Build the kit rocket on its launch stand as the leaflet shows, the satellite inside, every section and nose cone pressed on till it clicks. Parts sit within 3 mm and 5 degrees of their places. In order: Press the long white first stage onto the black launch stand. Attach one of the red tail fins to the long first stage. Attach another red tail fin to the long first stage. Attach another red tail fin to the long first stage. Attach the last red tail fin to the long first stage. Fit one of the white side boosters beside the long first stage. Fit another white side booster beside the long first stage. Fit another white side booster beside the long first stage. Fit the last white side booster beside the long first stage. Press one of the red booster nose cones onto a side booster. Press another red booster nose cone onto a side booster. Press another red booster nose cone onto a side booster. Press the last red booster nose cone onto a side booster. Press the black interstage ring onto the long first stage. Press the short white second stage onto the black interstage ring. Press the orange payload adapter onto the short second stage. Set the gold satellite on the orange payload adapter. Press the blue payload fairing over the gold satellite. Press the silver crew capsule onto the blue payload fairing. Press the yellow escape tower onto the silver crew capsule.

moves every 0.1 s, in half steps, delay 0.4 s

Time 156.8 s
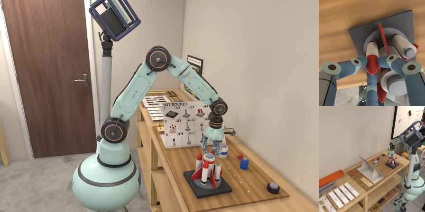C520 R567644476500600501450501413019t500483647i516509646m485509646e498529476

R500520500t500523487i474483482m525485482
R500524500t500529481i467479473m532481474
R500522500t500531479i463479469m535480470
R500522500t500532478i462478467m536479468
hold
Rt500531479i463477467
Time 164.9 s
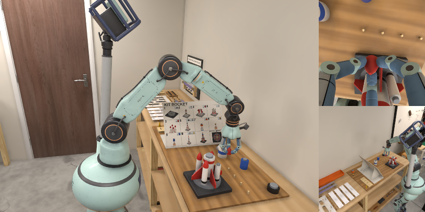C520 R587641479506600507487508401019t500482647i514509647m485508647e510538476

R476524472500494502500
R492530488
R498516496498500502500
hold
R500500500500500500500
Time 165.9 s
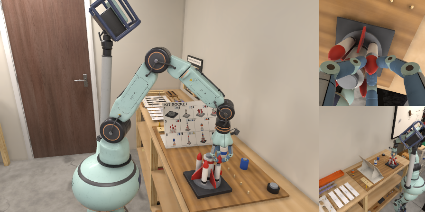C520 R571641460504600507499507400019t500482647i514509647m485508647e498530468

R500510500
R500512500
R500512500
R500510500
R500510500
R500508500
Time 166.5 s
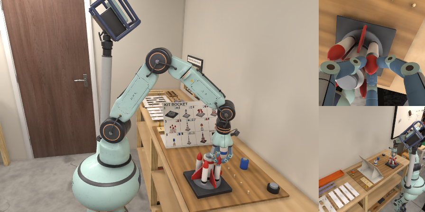C520 R571642460502600507499507400019t500482647i514509647m485508647e499530468

hold
hold
R500508500t500510496i488493494m513493493
R500516500t500520489i476485484m526486483
R500520500t500530480i464479469m537480468
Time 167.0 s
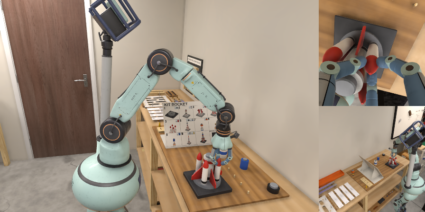C520 R571645460502600507499507400019t500482647i514509647m485508647e501531468

R500524500t500532478i462478465m538478465
R500524500i462478465
hold
hold
R500510500
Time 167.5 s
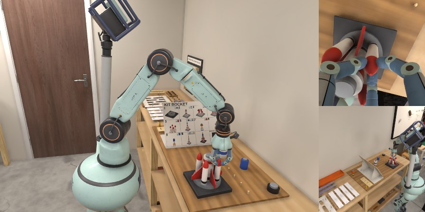C520 R571645460503600507499507400017t500483646i513508646m486508646e501531468

R500500500t500524486i470482477m530482477
R500500500t500509496i488493494m512493494
R500500500t500499500i501500500m499500500
Rt500497500i502502500m498502500
Rt500496500i504502500m496502500
Rt500492500i508505500m492505500
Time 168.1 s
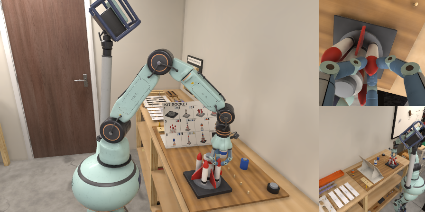C520 R571645460502600507499507400017t500483645i513508646m486508646e501531468

Ri509505500m492505500
Rt500496500i506503500m495503500
Ri502501500
Rt500501501m500500501
hold
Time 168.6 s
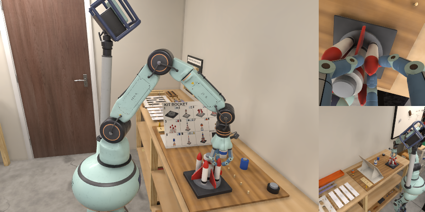C520 R571645460502600507499507400031t500475646i519512646m480512646e501531468

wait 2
R500480500
R502456500
R512440500498498500500
R528440498498498498500
R564470495498494496500
R598504492496490494500t500494500i505503501m495502500
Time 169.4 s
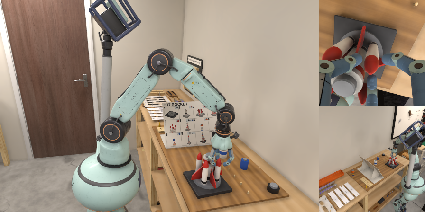C520 R571644460502600507499507400037t500474647i523514646m477514647e500531468

R614530490494488492500t500485500i512507501m488507500
R616538490492486490500
R612542492492484488500
R610546492490484486500
R608550490490484486500
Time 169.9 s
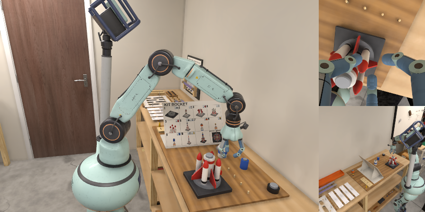C520 R584634459505600505503505400039t500473647i524514646m476514647e504534468

R608554492490484488500
R602558492492486490500
R592558492494488490500
R578556493494492492500
R560552495496494494500
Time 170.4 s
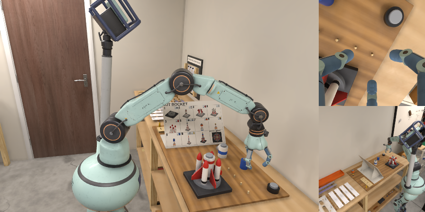C520 R615645457514599499517497402065t500459647i535520647m465520647e525554467

R538550497496496496500
R518542498498498496500
R506524500
hold
hold
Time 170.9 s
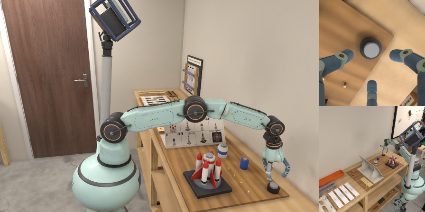C520 R638659456520598495526490404065t500459647i535520647m465520647e540585466

hold
R498512500
R496526502
R496538502
R500542500t500501499i498499499m501499499
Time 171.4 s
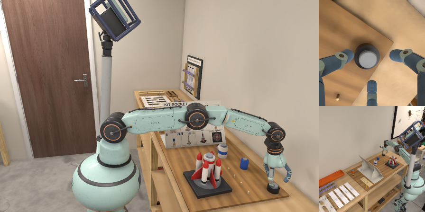C520 R640665456522597495527489404065t500459647i535520647m465520647e541590466

R500536500t500507499i491495498m509495498
R500528500t500501500i498499500m501499500
R500514500t500510498i488493497m512493497
Rt500499501i503502501m497502501
R500500500i504502501
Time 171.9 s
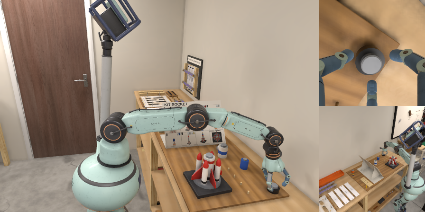C520 R640672456522597495527489404065t500459647i535520647m465520647e542592466

Rt500504499i495497499m505497499
Rt500518494i477487491m523487491
Rt500529488i464479480m536479481
Rt500531486i463479477m537479477
hold
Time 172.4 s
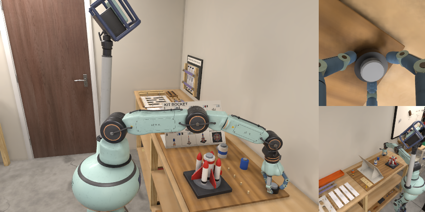C520 R640676456522597495527489404056t500463647i531518646m469518646e542594466

Ri465480478m535479478
hold
hold
R500496500
R500490500
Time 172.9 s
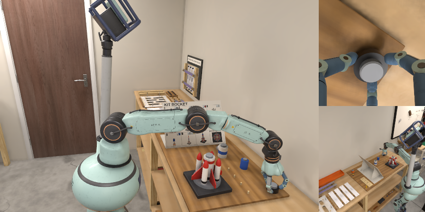C520 R640676456522597495527489404047t500467645i526516645m473516645e542594466

R498478500
R492468502
R472452506500502500500
R452440507500506502500i466479479
R430430511500508502500
R418430513500508502500
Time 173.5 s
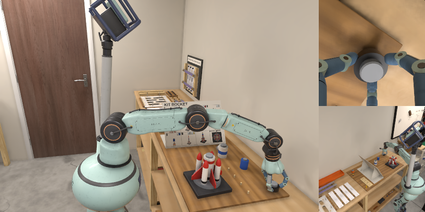C520 R639673456522597495527489404047t500467645i526516645m473516645e542592466

R410428515500508502500
R406430514502510504500
R404434514502512504500
R404436514502514504500
R402438516502516504500
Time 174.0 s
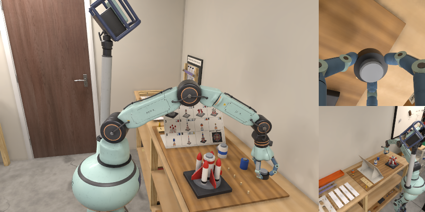C520 R623656458522597494521489403047t500467645i526515645m473516645e532564468

R400440516502514504500
R400444516500512504500i466478479m534478478
R398448514500512504500
R400456514502512504500
R404464514502510504500
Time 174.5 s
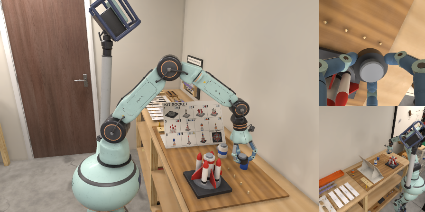C520 R596638462519598493510491401047t500467645i526515645m473516645e510538471

R418486513500506504500
R434506511500504504500
R462526507
R486534502502502502500
R500524500
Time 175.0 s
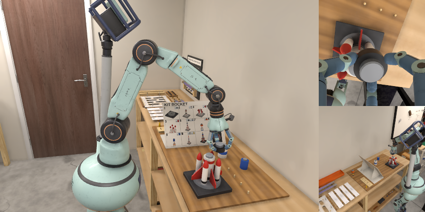C520 R568627465517598492500491400047t500467645i526515645m473515645e485523474

hold
hold
hold
R500502500
R498504500498500502500
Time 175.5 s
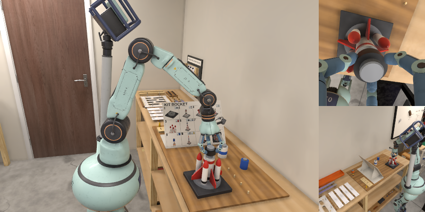C520 R561632466516598492498492400047t500467645i526515645m473515645e480521474

R498506500
R500508500
R500510500
R500512500
R500512500i467478479m534477478
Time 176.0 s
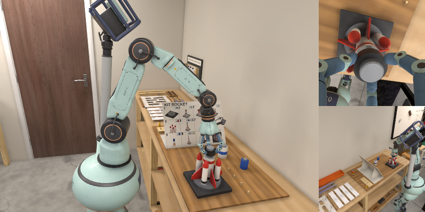C520 R561633466515598491498491400047t500467645i526515645m473515645e481521475

R500510500
R500510500
R500510500
hold
R498502500
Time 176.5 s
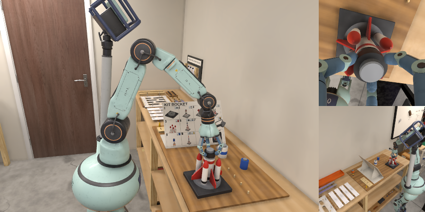C520 R561636466515599491498491400047t500467645i526515645m473515645e482522475

hold
R500502500
R500504500t500532485i466476477m536477475
R500510500t500533485i465476476m537476474
R500516500t500533484
R500520500
R500524500500500502500i462478474m538478474
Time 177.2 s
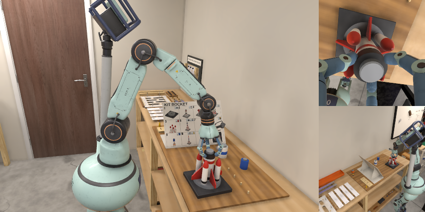C520 R561637466515598491498491400047t500467645i526515645m473515645e483522475

R500524500m537478475
hold
hold
R502514498
R502510498
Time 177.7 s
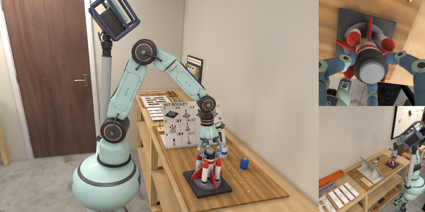C520 R561638466515598491498491400046t500468645i526515645m474517644e484523475

R500506500
R500502500
hold
hold
R500498498
R500496498
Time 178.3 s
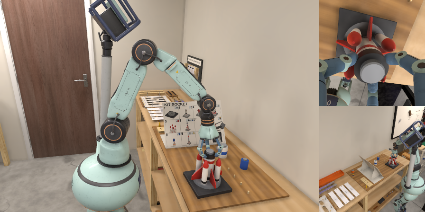C520 R561638466514599491498492400046t500468645i526516645m474517645e484523475

R500496500
hold
hold
R500500500500500500500
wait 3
Rt500520493i475485487m525485488
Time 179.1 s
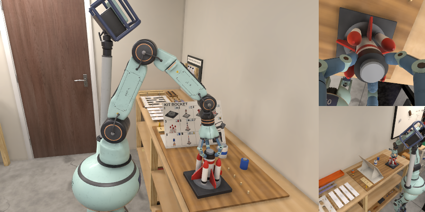C520 R561638466514599491498492400046t500468645i526516645m474517645e484523474

Rt500504499i495497499m505497499
Rt500498500i501501500m499501500
Rt500497500i503502500m497502500
Rt500494500i506504500m495503500
Rt500493501i507504500m493503501
Rt500495501
Rt500498501m496501501
Ri501500501
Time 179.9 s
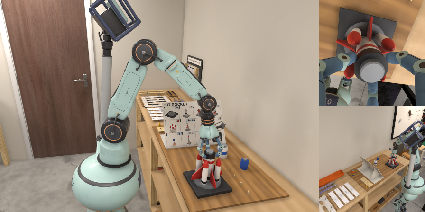C520 R561638466514599491498492400053t500464645i529517646m472519645e484523474

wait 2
R500478500
R502454502
R510442516
R523444536
R543468565502498504500
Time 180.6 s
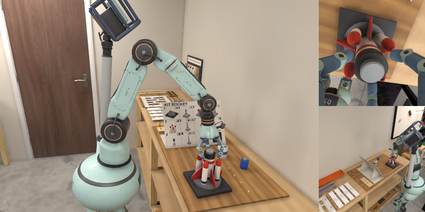C520 R561638466514599491498492400066t500459646i535521647m465521647e484523474

R559496589504498506500
R564516599504498506500
R562526599504498506500
R560534597506498508500
R562540597508498508500
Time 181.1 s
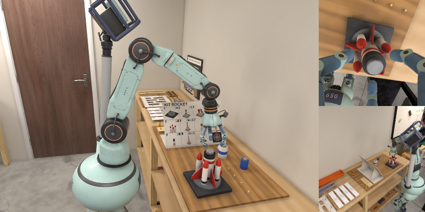C520 R565625474513599492499492400066t500459646i535520647m465521647e482522476

R562544593506498506500
R560548591506498506500
R557552587506498504500
R551554579504498504500
R541552565504500502500
